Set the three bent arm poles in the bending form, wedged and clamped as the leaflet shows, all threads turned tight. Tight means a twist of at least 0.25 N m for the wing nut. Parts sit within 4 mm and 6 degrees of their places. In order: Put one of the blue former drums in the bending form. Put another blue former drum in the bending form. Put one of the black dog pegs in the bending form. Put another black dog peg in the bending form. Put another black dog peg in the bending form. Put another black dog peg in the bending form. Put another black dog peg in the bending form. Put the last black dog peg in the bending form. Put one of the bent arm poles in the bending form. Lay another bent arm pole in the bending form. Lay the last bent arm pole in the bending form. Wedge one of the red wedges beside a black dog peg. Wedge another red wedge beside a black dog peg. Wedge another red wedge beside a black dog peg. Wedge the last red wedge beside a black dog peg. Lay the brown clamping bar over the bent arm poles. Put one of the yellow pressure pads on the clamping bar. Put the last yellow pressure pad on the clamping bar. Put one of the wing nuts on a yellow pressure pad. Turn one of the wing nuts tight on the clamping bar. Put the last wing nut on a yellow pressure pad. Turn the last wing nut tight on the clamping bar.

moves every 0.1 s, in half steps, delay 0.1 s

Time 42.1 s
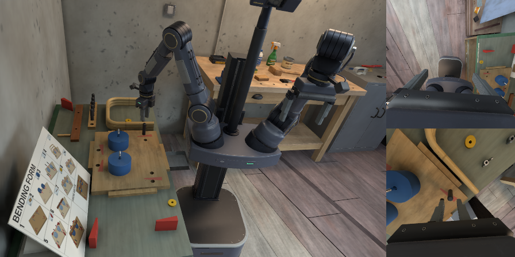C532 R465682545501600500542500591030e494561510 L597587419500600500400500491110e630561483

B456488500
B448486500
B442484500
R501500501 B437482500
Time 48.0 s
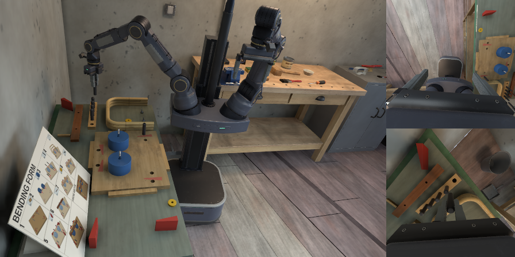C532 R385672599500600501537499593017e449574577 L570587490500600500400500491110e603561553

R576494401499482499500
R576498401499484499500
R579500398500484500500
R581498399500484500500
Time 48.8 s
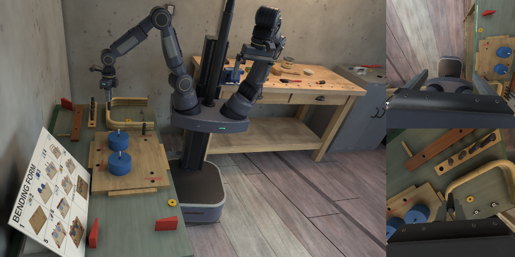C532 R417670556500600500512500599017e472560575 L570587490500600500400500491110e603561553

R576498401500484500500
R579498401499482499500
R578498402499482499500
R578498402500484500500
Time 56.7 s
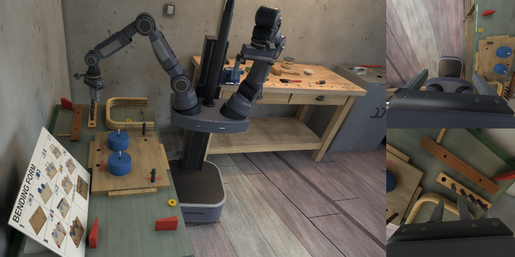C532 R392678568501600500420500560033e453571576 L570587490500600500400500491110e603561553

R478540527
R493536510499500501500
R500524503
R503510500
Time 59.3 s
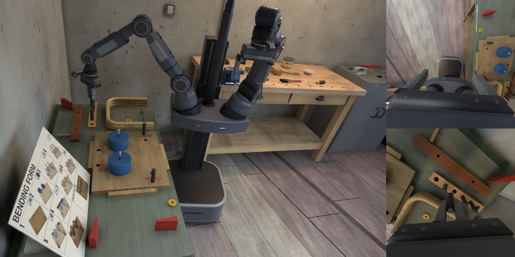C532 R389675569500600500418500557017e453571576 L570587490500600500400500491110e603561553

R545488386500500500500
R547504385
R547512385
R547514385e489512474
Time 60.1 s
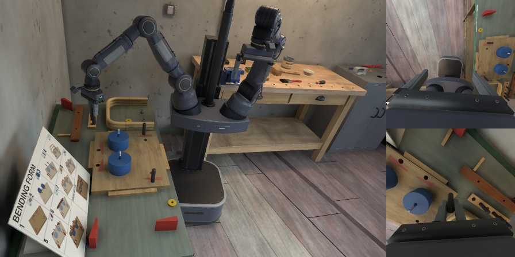C532 R406674522500600501418499557017e455571565 L570587490500600500400500491110e603561553

R548512383
R544512387
R545512383
R545514386
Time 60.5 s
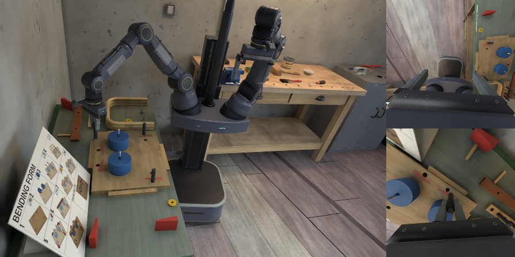C532 R416677497500600501418500557017e453577552 L570587490500600500400500491110e603561553

R542522397
R535530418
R522540451
R510544479e490534476
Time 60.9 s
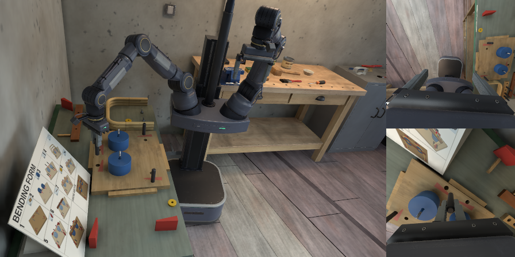C532 R425683474500600501418500557017e453588536 L570587490500600500400500491110e603561553

R503536497e489524489
R501522501e492516494
R501508501
hold
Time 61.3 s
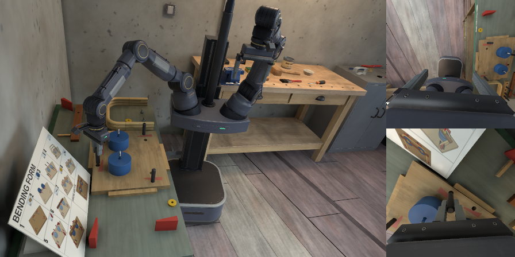C532 R425690472500600500418500557017e452592534 L570587490500600500400500491110e603561553

hold
R500506503
R499512504
R500520503
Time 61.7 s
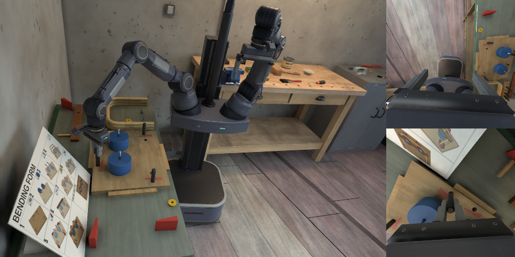C532 R425692472500600500418500557017e452592534 L570587490500600500400500491110e603561553

R501522501
R501524501
R500520503
R501512504
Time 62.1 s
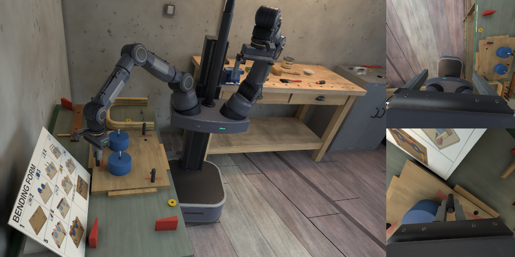C532 R425697472500600500418500557017e451594533 L570587490500600500400500491110e603561553

hold
R501500501
hold
R501500501500500500513
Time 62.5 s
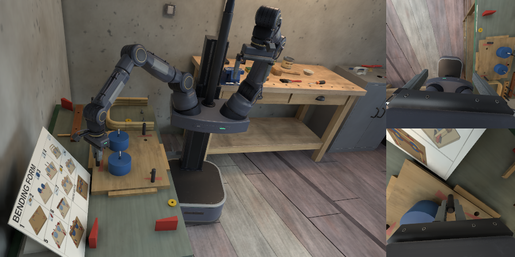C532 R425697472500600500418500557017e451595533 L570587490500600500400500491110e603561553

hold
hold
hold
hold
hold
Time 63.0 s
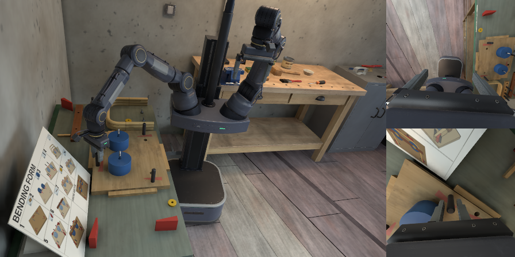C532 R425698472500600500418500557030e450595532 L570587490500600500400500491110e603561553

hold
hold
hold
hold
hold
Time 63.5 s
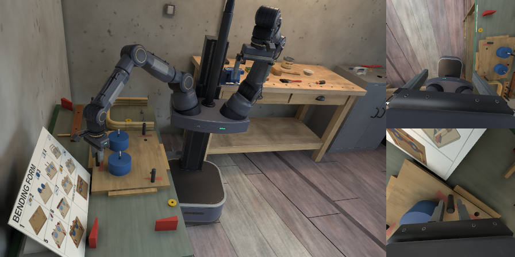C532 R425698472500600500418500557030e450595533 L570587490500600500400500491110e603561553

hold
hold
hold
hold
R501482501
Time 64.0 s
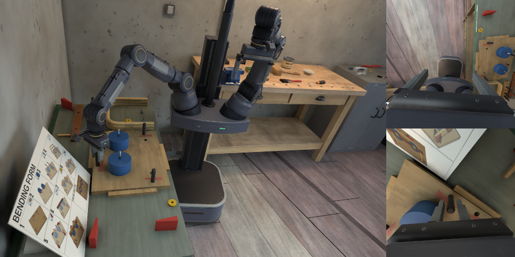C532 R425698472500600500418500557030e450595533 L570587490500600500400500491110e603561553

R503462503500500500503
R501430507
R497406517
R485398539
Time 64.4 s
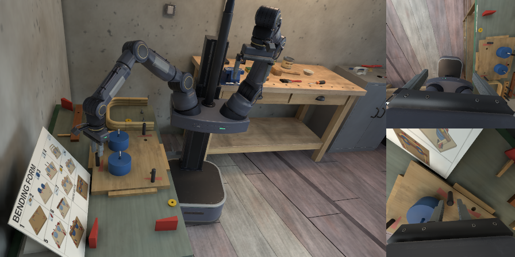C532 R424688473500600500418500557033e452591535 L570587490500600500400500491110e603561553

R477406565
R466434591
R460462608
R456488615
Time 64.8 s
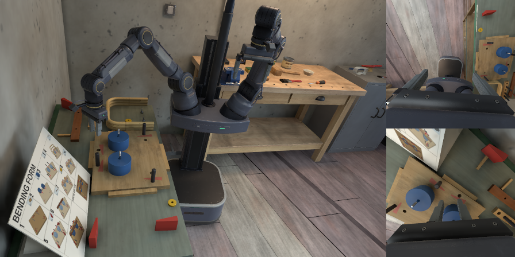C532 R418671491500600500418500557033e455577551 L570587490500600500400500491110e603561553

R456502615
R455508620
R456510618
R456510618
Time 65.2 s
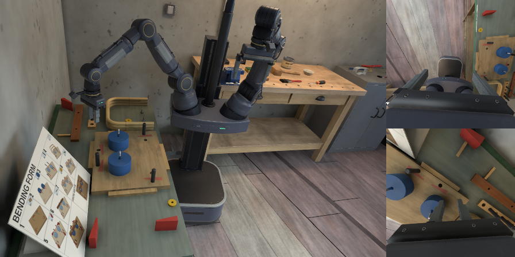C532 R409672512500600500418500557033e455573559 L570587490500600500400500491110e603561553

R455510620
R455508620e494494540
R455508620
R456508618
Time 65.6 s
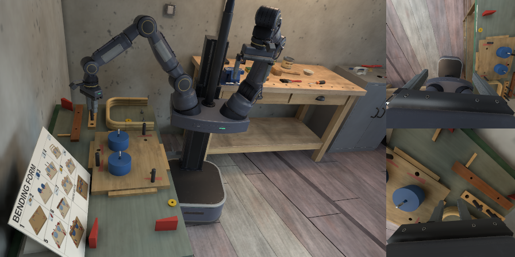C532 R400674537500600500418500557033e455570568 L570587490500600500400500491110e603561553

R457510614
R462518604
R468528590
R479538556
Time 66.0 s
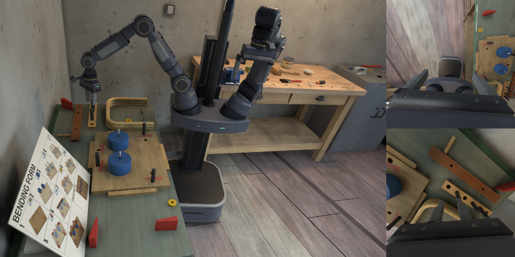C532 R390679561500600500418500557033e451573574 L570587490500600500400500491110e603561553

R493542524
R500536508
R501522504
R501510501
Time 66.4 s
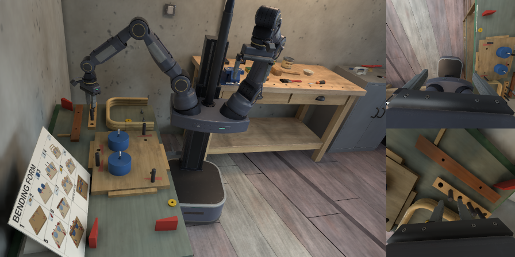C532 R389686565500600500418500557033e448576575 L570587490500600500400500491110e603561553

hold
hold
hold
R501510501500502500500
R501524501
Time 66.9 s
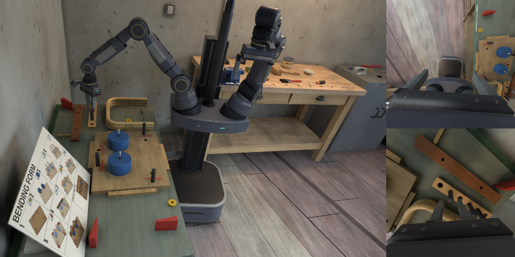C532 R389687564500600501418500557033e447576575 L570587490500600500400500491110e603561553

R501540501
R501546501499500501500
R504542501
R503530503499500501467
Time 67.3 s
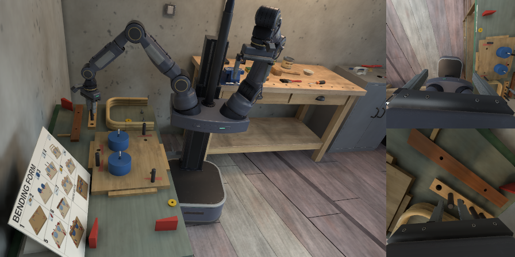C532 R389696564500600500418500558033e444580574 L570587490500600500400500491110e603561553

R501514501
R501504501
R501500501
hold
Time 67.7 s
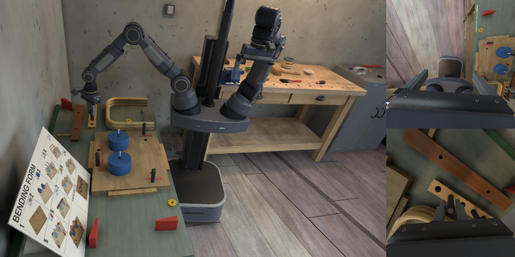C532 R389699564500600500418500558017e442582574 L570587490500600500400500491110e603561553

hold
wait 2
R501484501
R501464501
R504432496
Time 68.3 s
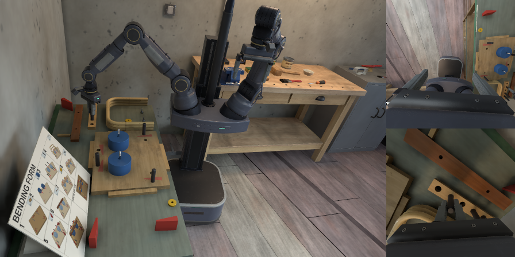C532 R389697564500600500418500558017e442582574 L570587490500600500400500491110e603561553

R509410486
R520414461
R532432433
R542462406
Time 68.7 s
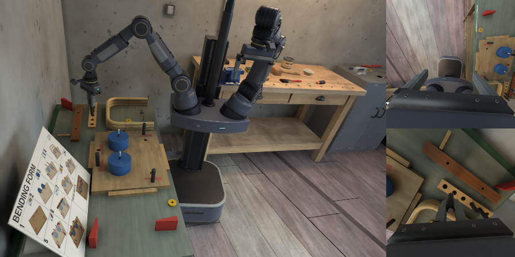C532 R392681558499600500418499557017e450573574 L570587490500600500400500491110e603561553

R547484393
R550498388e505502476
R551498386
R552498388
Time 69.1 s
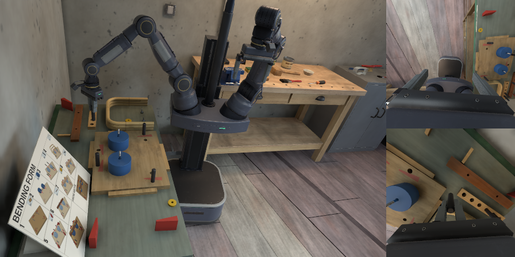C532 R401678536499600500418499558017e455571569 L570587490500600500400500491110e603561553

R552498388
R551500386
R547502390
R541516407
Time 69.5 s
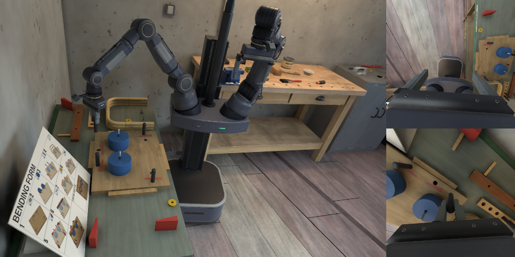C532 R411678512500600500418500558017e455573561 L570587490500600500400500491110e603561553

R532534430
R520544461
R510544485
R503534497
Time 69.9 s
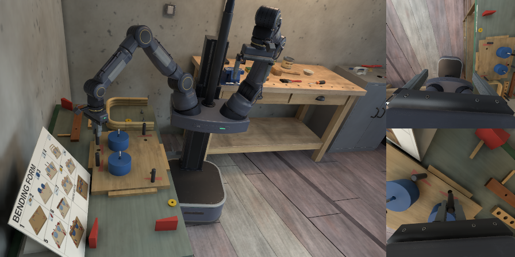C532 R417686499500600500418500558017e453579551 L570587490500600500400500491110e603561553

R501522501500500500500
hold
hold
R501498501
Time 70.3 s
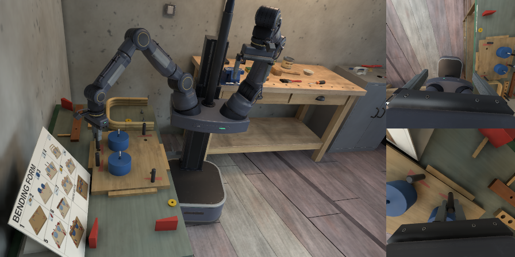C532 R417690498500600500418500558017e451581549 L570587490500600500400500491110e603561553

hold
R503500503
R504504504
R506512506
R504520504
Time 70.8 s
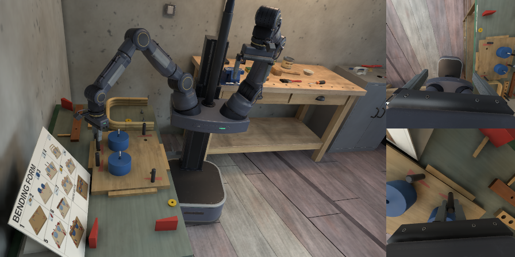C532 R417691498500600500418500558017e451581549 L570587490500600500400500491110e603561553

R503524503
R500524503
R501524504
R501514501
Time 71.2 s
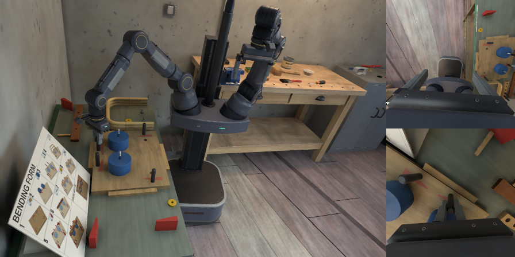C532 R417697499500600500418500558017e449584547 L570587490500600500400500491110e603561553

hold
R501500501
hold
R501500501497500500513
hold
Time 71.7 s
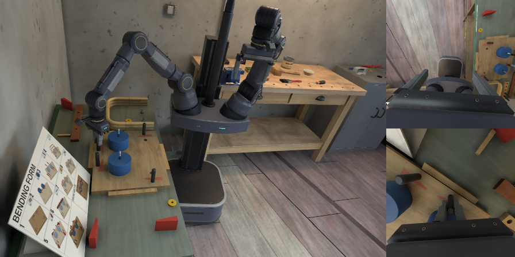C532 R417697499500600500418500558017e449585547 L570587490500600500400500491110e603561553

hold
R501500501
hold
hold
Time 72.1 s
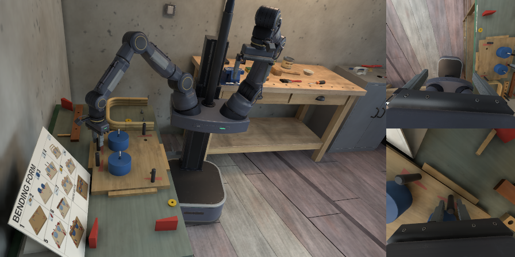C532 R417698499500600499418500558030e449585547 L570587490500600500400500491110e603561553

hold
hold
hold
hold
